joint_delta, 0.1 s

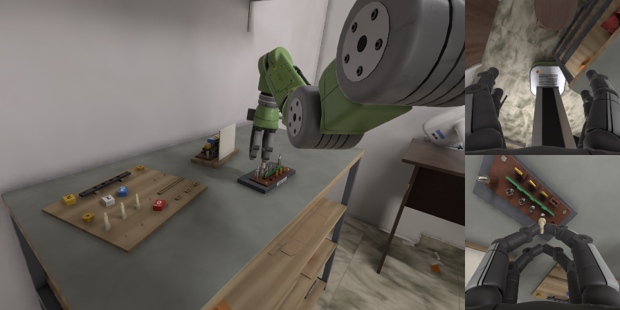R joints 75 -16 59 65 133 137 -45, 208 -579 86, 9 1 -100, -17 99 -1, 3, tips 18 -10 147, 18 9 147, -18 6 146, -18 -5 146. L joints -18 -22 85 55 108 161 -144, 452 79 190, 0 0 -100, 0 -100 0, 126, tips 18 74 147, 18 -74 147, -18 -74 147, -18 74 147. Torso joints 809. Base. Camera 190 102 357, 13 -92 -37, -99 -16 6

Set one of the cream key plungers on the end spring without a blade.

R502504498494502501497497t500509496i500486493m500489495r500511495 L499500500500500500500500 B500500500
